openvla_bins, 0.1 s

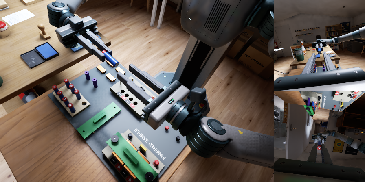R -97 -112 501, 70 62 -34, 70 -55 45, 17. L -27 -51 464, -71 -59 39, 70 -55 45, 34. Camera 662, 8 -57 -82

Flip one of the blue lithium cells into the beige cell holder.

129 129 128 128 128 128 0 128 127 128 129 128 128 68
